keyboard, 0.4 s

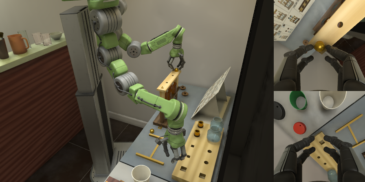R 122 726 633, 0 100 0, -44 0 90, 24, tips 19 -20 146, 18 20 147, -18 20 146, -18 -20 147. L 238 602 1315, -1 100 7, -98 0 -21, 33, tips 18 24 147, 18 -24 146, -18 -24 147, -18 24 147. Base. Camera 878, -3 51 86, 100 6 0

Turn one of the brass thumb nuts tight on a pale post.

L> a1 f1 q1 x7 thumb 0 -5 1 index 0 4 0 middle 0 6 0 ring 0 -6 0
